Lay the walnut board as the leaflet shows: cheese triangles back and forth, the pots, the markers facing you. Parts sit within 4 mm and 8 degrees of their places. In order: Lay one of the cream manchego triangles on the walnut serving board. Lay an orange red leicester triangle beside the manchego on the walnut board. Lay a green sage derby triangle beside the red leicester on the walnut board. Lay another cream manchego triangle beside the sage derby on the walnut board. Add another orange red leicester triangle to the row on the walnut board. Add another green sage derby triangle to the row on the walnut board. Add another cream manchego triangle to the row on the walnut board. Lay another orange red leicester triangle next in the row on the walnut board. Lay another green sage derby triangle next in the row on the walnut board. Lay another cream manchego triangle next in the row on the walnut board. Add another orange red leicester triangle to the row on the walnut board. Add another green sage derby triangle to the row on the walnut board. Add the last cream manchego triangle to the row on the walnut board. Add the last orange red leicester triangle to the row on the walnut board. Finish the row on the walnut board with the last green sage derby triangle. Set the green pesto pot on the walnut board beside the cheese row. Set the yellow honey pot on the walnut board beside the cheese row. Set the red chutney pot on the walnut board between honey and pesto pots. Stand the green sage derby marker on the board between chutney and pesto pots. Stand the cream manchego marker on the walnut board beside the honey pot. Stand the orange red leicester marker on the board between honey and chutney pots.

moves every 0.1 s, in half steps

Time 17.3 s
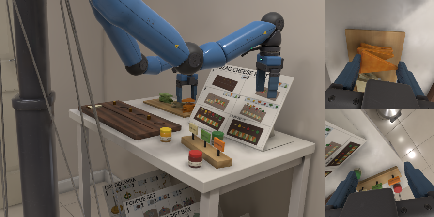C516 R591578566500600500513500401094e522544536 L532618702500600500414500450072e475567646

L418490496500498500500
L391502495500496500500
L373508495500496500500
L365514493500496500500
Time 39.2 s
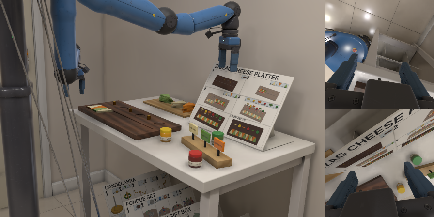C516 R570570645500600500530500405094e504520602 L389623734500600500568500573085e400580656

hold
hold
hold
hold
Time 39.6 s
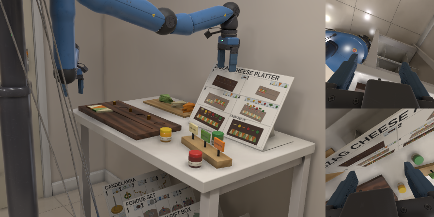C516 R570570646500600500530500405094e503521603 L388622734500600500568500574085e399580657

hold
hold
hold
hold
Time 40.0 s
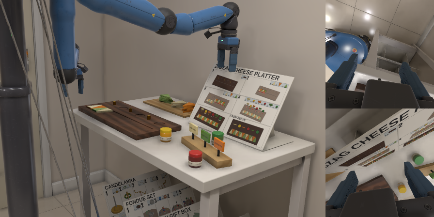C516 R570570646500600500530500405094e503521603 L388622734500600500568500574085e399580657

L508498497500504500500
L518498495500512500500
L532500492500522500500
L547500489500532500500
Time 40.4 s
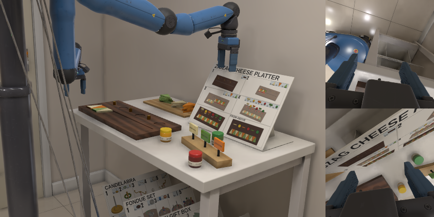C516 R570570646500600500530500405094e503521603 L392622733499600500574501567085e399580655

L571500485500548500500
L591500480500562500500
L609498475500574498500
L622498472500582498500
